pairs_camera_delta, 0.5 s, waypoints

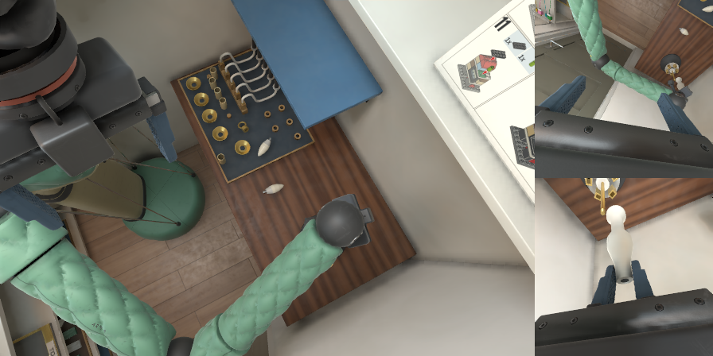R 232 102 744, 46 8 89, -27 -94 22, 24. L -152 2 287, -5 51 86, 77 -54 36, 110. Base. Camera 1215, 2 -24 -97

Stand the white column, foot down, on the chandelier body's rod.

R: position x=+4 y=+29 z=+7 grip=-10 | L: position x=+0 y=+1 z=+0
